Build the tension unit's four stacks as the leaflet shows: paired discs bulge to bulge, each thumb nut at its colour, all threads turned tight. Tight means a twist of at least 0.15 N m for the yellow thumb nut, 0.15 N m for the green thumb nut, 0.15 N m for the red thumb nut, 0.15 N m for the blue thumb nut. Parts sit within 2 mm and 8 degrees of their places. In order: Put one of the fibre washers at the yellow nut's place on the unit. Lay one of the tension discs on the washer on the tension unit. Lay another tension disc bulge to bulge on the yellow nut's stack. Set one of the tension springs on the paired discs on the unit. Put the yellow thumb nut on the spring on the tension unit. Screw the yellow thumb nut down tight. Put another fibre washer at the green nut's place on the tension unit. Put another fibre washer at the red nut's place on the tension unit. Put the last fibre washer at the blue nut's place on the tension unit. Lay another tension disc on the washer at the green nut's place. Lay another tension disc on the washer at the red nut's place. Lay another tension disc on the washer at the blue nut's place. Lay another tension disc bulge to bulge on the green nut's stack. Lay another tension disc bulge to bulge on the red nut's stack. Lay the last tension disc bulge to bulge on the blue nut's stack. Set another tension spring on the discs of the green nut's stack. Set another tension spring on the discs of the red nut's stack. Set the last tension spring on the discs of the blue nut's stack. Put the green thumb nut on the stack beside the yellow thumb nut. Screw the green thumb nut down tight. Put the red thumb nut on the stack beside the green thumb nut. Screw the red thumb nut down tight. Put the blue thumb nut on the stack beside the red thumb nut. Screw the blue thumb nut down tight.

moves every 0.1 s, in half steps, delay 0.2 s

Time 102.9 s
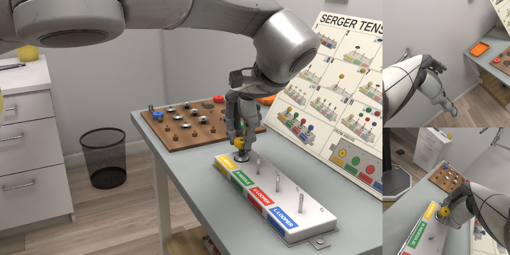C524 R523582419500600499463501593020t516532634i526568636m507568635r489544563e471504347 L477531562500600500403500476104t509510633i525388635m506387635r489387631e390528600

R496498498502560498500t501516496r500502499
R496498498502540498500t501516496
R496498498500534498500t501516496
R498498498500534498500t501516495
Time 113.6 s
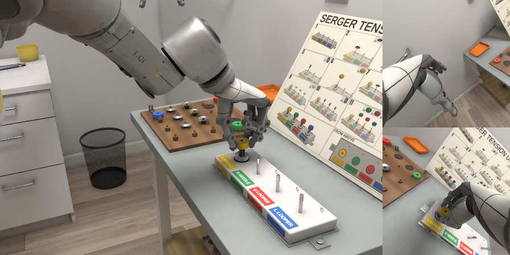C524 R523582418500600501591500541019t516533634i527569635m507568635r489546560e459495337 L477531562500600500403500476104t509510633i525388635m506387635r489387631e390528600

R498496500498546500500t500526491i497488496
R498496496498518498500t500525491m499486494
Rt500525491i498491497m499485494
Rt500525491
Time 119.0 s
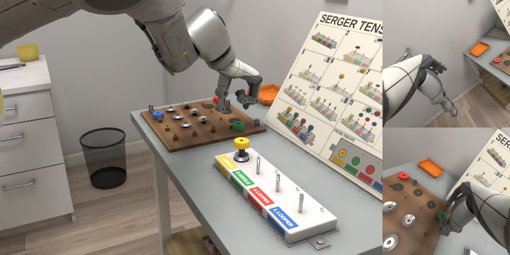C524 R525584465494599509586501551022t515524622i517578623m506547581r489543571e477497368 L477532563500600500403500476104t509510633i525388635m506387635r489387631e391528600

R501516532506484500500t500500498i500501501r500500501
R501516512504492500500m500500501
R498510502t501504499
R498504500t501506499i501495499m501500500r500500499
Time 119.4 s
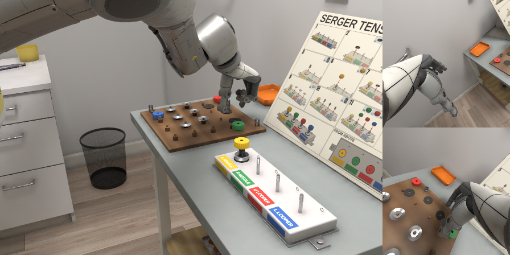C524 R526588475491599510577500564024t515521623i517575624m506547579r489543571e481501376 L477532563500600500403500476104t509510633i525388635m506387635r489387631e391528600

Rt501511497i502489496m500500497r500500497
Rt500501500i499501500m500500501r499500500
Ri499506501m500500501r500500501
hold
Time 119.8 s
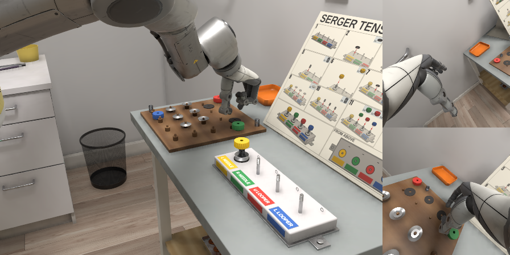C524 R526589475491599511577500564012t516530621i519568621m507547578r489543570e482503376 L477531562500600500403500476104t509510633i525388635m506387635r489387631e390528600

R498500498
R496510498
R496522498
R496528496
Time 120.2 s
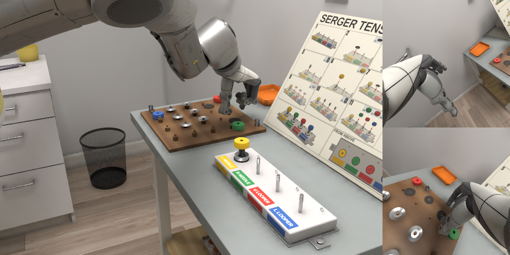C524 R526589475491599511577500564019t516526622i517576623m507547580r489543571e482503376 L477531563500600500403500476104t509510633i525388635m506387635r489387631e390528600

R498522496
R498512496
hold
hold
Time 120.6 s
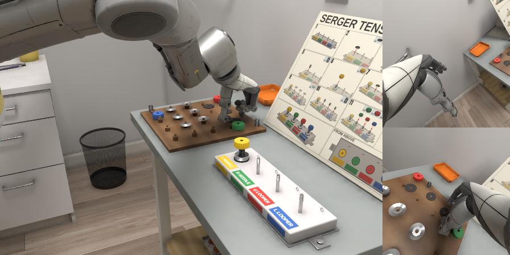C524 R526594475491599511577500564019t516526622i517576623m507547580r489543571e483507376 L477532562500600500403500476104t509510633i525388635m506387635r489387631e390528600

hold
R500502498t500503500i500497500
R500504498t501505500i500496500
Ri501496500
Rt501504500i501496500
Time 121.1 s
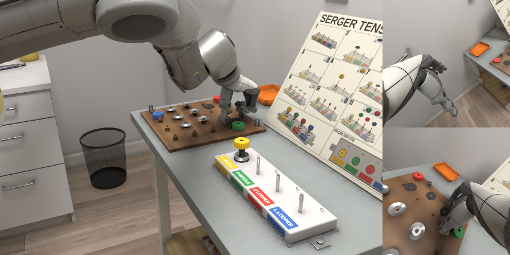C524 R526595475491599511577500564017t516527622i517575623m507547580r489543571e483508376 L477531562500600500403500476104t509510633i525388635m506387635r489387631e390528600

Rt501504500i501496500
Rt501504500i500496500
Rt500499500i499500500
R498500498t500503499i500497499m500500499r500500499
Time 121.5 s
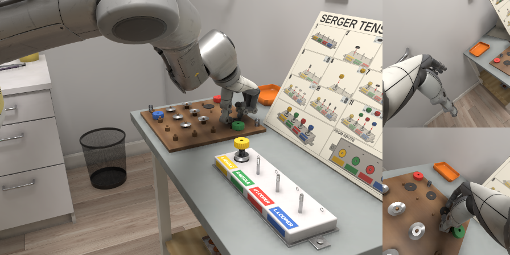C524 R526595475491599511577500564011t517531622i518571624m507547580r489543571e483508376 L477531562500600500403500476104t509510633i525388635m506387635r489387631e390528600

Rt501505498i501495498m500500497r500500497
Rm500500496
R498498498r500500497
R498492498t500505499m500500497r500500497e499486512
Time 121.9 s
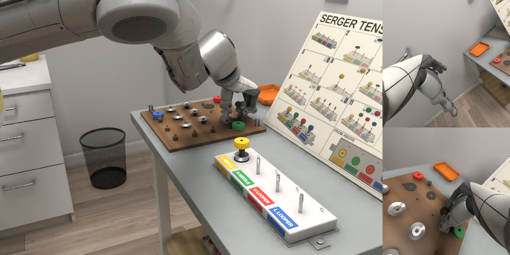C524 R526595475491599511577500564011t517531622i518571623m507547578r489543569e483508376 L477532562500600500403500476104t509510633i525388635m506387635r489387631e390528600

R498486498m500500497r500500497e496480510
R498478498m500500497r500500497e496480508
R498474496m500500497r500501497e496482504
R499466488498498500500i500496499m500500497e492474500
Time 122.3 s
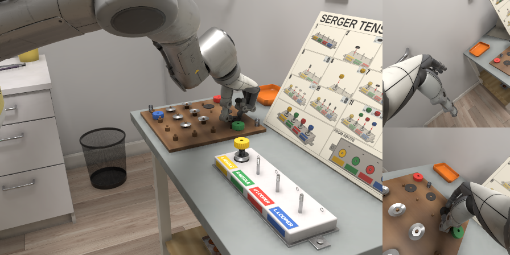C524 R526593475491599511577500564011t517531622i518571623m507547574r489543565e483506377 L477532563500600500403500476104t509510633i525388635m506387635r489387631e391528600

R499460478t500503499i500497499m500501499r500502499e488468491
R500462454498500498500m500501501r500501501e481466471
R501466428498502496500
R504472404496502496500m500500502r500499502
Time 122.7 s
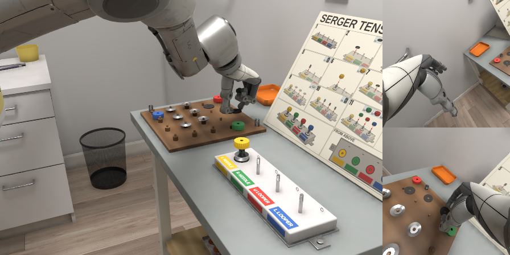C524 R526587472491599510576500565011t517532622i518571624m507547571r489545563e481501375 L477532563500600500403500476104t509510633i525388635m506387635r489387631e390528600

R503472390496500498500
R505474382494500498500e457468426
R505474380494500496500e451468428
R505480376494500496500t501504499i501496498m500500499r500501499e449476428
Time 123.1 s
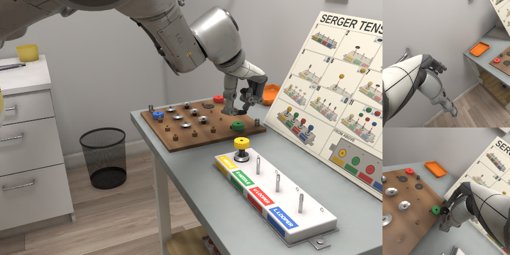C524 R527581452494600508577499564011t517532622i518571624m507548573r489544565e474495361 L477531562500600500403500476104t509510633i525388635m506387635r489387631e390528600

R505488376494502496500i501495498
R503492380t501505499m500500498r500501498e453508426
R503498386494500498500m500500498e455514432
R504498400494500498500m500500498r500500498e460510446
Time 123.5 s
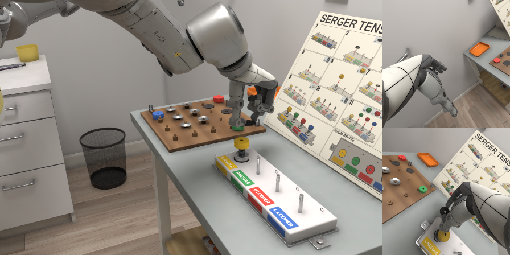C524 R528578431497600505577499563011t517532622i518571623m507548573r489545564e463491345 L477531562500600500403500476104t509510633i525388635m506387635r489387631e390528600

R502500416e466514455
R501506438496502498500e476520465
R500512454t500504499i500496499
R501514476498500498500t500503499i500497499m500500501r500500502
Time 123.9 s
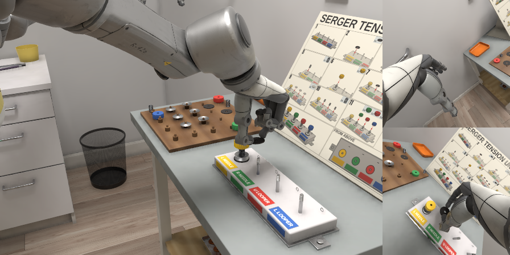C524 R529577408498600502578500563011t517532622i518571623m507548570r489545562e454494332 L477531562500600500403500476104t509510633i525388635m506387635r489387631e390528600

R500516492m500500502
R498510500r500499502
R498504500m500500502
hold
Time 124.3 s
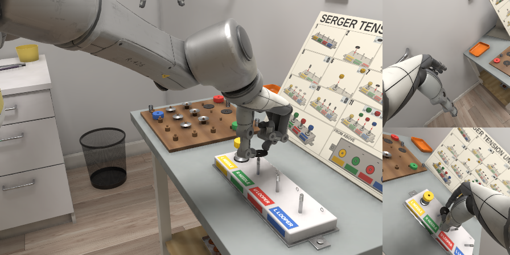C524 R529581403499600501578500563011t517532622i518571624m507548572r489545564e452497328 L477531562500600500403500476104t509510633i525388635m506387635r489387631e391528600

hold
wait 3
R498498502
hold
R498498502
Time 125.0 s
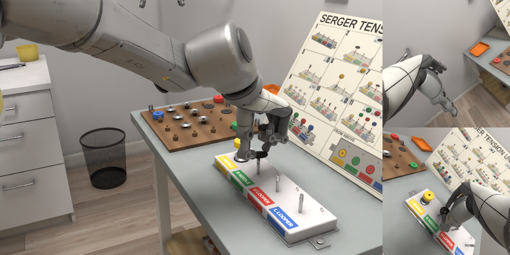C524 R529581403499600501578500563011t517532622i518571624m507548573r489544564e452497328 L477531562500600500403500476104t509510633i525388635m506387635r489387631e391528600

hold
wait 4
R496502500
R496506498
R496508498
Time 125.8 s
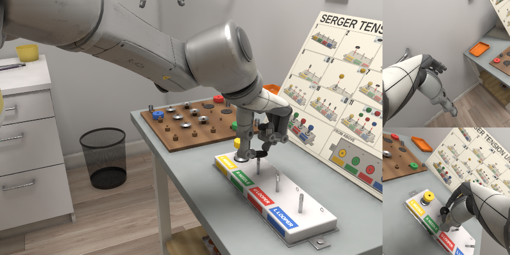C524 R529581404499600501578500563011t517532622i518571624m507548573r489544564e452497328 L477531562500600500403500476104t509510633i525388635m506387635r489387631e391528600

R498506498
R498506500
R498508502
R498510502
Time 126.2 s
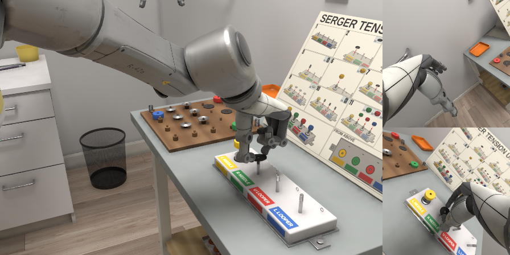C524 R529583404499600501578500563011t517532622i518571624m507548573r489544564e452498328 L477531562500600500403500476104t509510633i525388635m506387635r489387631e391528600

R496510500
R496510500
R498508500
R498506500
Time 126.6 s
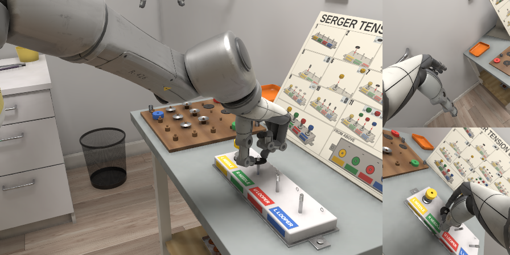C524 R529585404499600500578500563010t517532622i518570623m507548573r489544564e453499328 L477531562500600500403500476104t509510633i525388635m506387635r489387631e391528600

R498506498
R500508498
R500508498
R498510498
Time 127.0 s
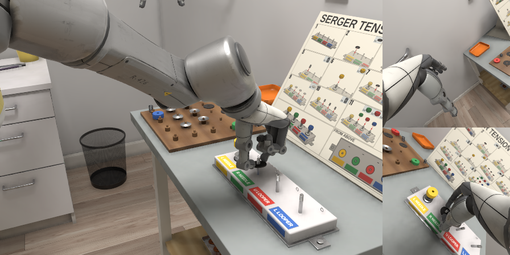C524 R529587404499600501578500563010t517532622i518570623m507548573r489544564e454500328 L477531562500600500403500476104t509510633i525388635m506387635r489387631e391528600

R498514500
R498516500
R498512500
R498506500r500500501
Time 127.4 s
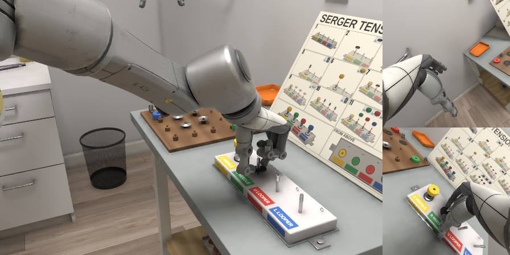C524 R529590404499600500578500563010t517532622i518570623m507548573r489544564e455501328 L477531562500600500403500476104t509510633i525388635m506387635r489387631e391528600

R498500500i500497499
hold
Rt500503499r500500499
Rr500500499
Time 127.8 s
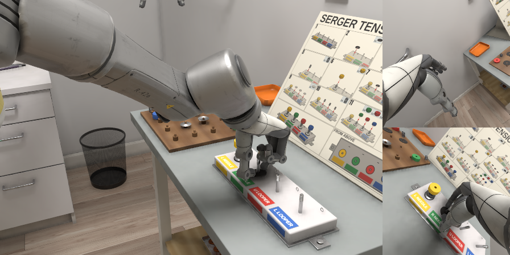C524 R529591404499600501578500563010t517532622i518570623m507548573r489544565e455503328 L477531562500600500403500476104t509510633i525388635m506387635r489387631e391528600

Rt500501500i500499500r500501500
Rt500499500i500501500r500500501
hold
Rt500498500i500501500
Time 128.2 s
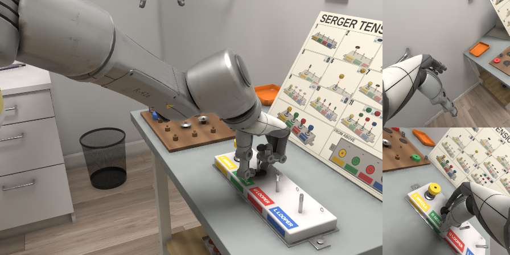C524 R529591404499600501578500563010t517532622i518570624m507548573r489545565e455503328 L477531562500600500403500476104t509510633i525388635m506387635r489387631e391528600

Rt499496500i499503500m500500502r500499502
Rt499494500i499505500m500499504r500499504
Rm500499505r500499504
Rm500500504r500500503
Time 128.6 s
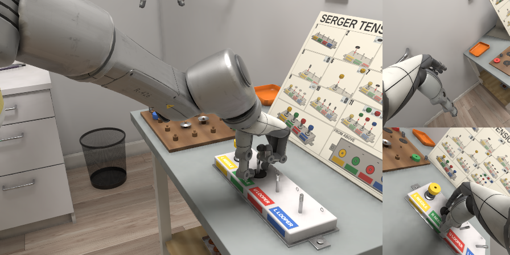C524 R529591404499600501578500563013t516530622i518572623m507548574r489544566e455503328 L477531562500600500403500476104t509510633i525388635m506387635r489387631e391528600

Rm500500503r500500502
hold
hold
R498494500
R498480500
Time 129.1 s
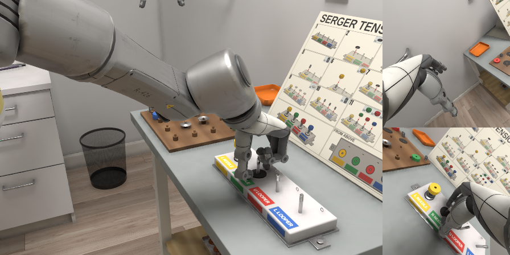C524 R529591404499600501578500563020t516526622i517576624m507547580r489543571e455503328 L477531562500600500403500476104t509510633i525388635m506387635r489387631e391528600

R498464500
R496452500
R496446502e492472506
R497448518500498500500e499470514
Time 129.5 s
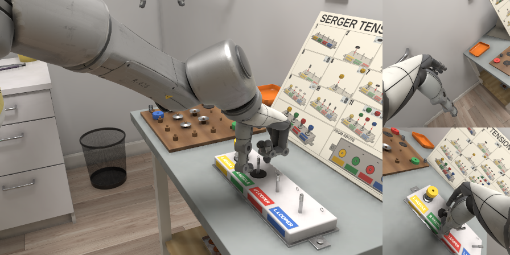C524 R529588404499600501578500563020t516526622i517576624m507547580r489543571e454501328 L477531562500600500403500476104t509510633i525388635m506387635r489387631e391528600

R496456538502496502500e511472526
R493476568502496502500
R492490594502496502500
R487504615502494504500
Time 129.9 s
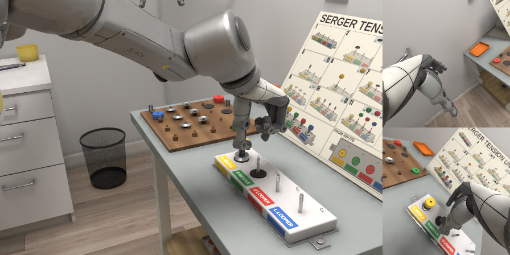C524 R529578407499600501577500564020t516525622i517576624m507547580r489543571e453495330 L477531562500600500403500476104t509510633i525388635m506387635r489387631e391528600

R487506623504492504500e561500577
R486508627506492504500e562504585
R486512627506494504500e558510586
R486514627506494502500e556518590
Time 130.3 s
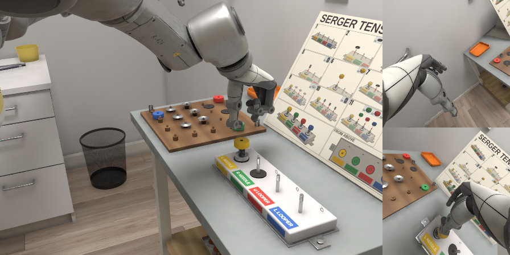C524 R527578433496600503574501567020t516525622i517576624m507547580r489543571e463494342 L477531562500600500403500476104t509510633i525388635m506387635r489387631e391528600

R488516625504494502500
R488516625504492502500
R488518625506492504500
R489516617506494504500e534522595
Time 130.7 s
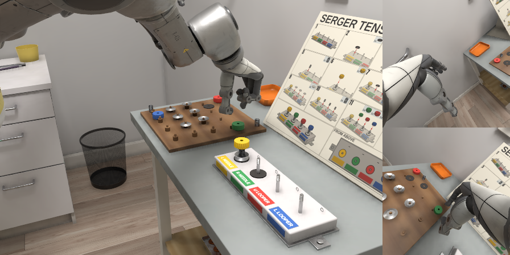C524 R524581459493600505571501571020t516525622i517576624m507547580r489543571e474496360 L477531562500600500403500476104t509510633i525388635m506387635r489387631e391528600

R491514605506496502500e526520589
R492514584504496500500
R493514566504496500500
R496516540
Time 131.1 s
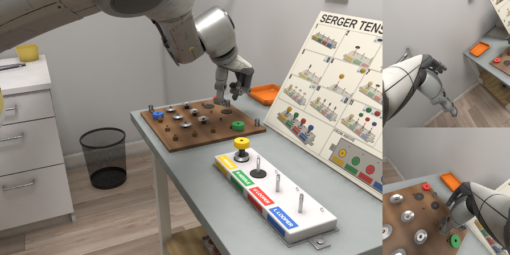C524 R522585482490599508568501574020t516525622i517576624m507547580r489543571e481500379 L477532563500600500403500476104t509510633i525388635m506387635r489387631e391528600

R497518520502498500500
R498512504
R498504500
hold
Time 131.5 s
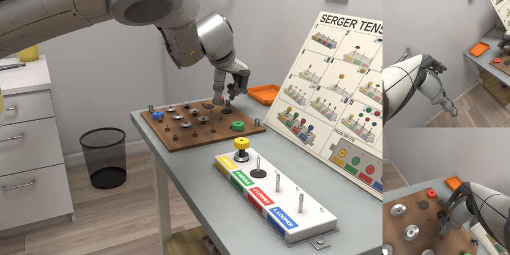C524 R522589491490599509566500575020t516525622i517576624m507547580r489543571e484504388 L477532562500600500403500476104t509510633i525388635m506387635r489387631e391528600

hold
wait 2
R498498494
hold
hold
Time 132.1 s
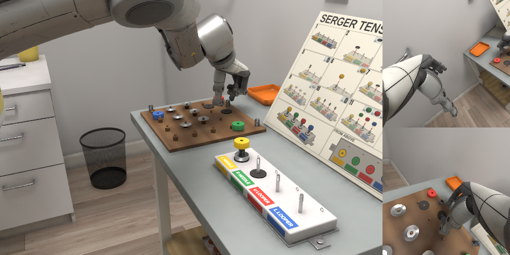C524 R522589491490599509566500575020t516525622i517576624m507547580r489543571e484505388 L477532563500600500403500476104t509510633i525388635m506387635r489387631e391528600

hold
R500512496
R500524496
R498528496502500502500
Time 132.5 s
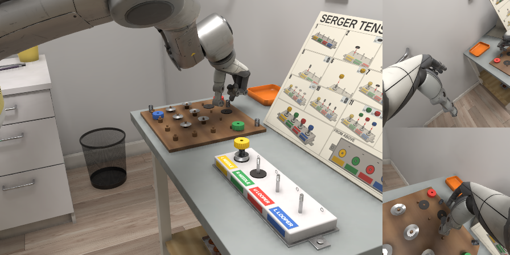C524 R522589490490599509566500575020t516525622i517576624m507547580r489543571e484505388 L477531563500600500403500476104t509510633i525388635m506387635r489387631e391528600

R498520498
R498512496
hold
hold
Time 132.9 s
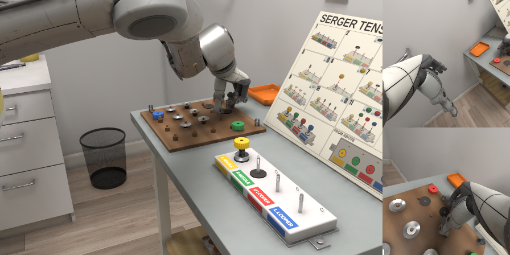C524 R522594490489599510566500575020t516525622i517576624m507547580r489543571e485509387 L477532562500600500403500476104t509510633i525388635m506387635r489387631e391528600

hold
R498502500t500503500i500497500
R498504500t501504500i501495500
Rt501504500
R498500498t501504500i501495500
